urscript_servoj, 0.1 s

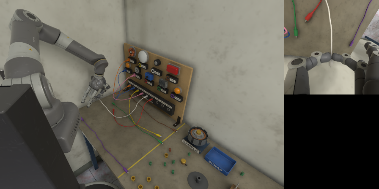R joints -26 65 -51 107 -84 -71 -9, 552 -66 135, -2 23 -97, -77 62 16, 0, tips 0 -13 157, 30 98 175, 0 10 160, -30 95 176. Torso joints 929. Base. Camera -367 -329 798, 82 -6 -58, -7 -100 0
servoj([-0.4476, 1.1309, -0.8927, 1.8701, -1.4687, -1.2463, -0.1498])
rq_move(255)
set_thumb([0.000, -0.013, 0.157])
set_index([0.030, 0.098, 0.175])
set_middle([0.000, 0.010, 0.160])
set_ring([-0.030, 0.095, 0.176])
set_torso([0.929])
set_base([0.000, 0.000, 0.0000])

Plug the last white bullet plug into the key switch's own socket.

servoj([-0.4203, 1.1045, -0.9250, 1.8834, -1.4943, -1.2515, -0.0211])
set_thumb([0.000, -0.007, 0.153])
set_index([0.030, 0.095, 0.176])
set_middle([0.000, 0.000, 0.154])
set_ring([-0.030, 0.095, 0.177])
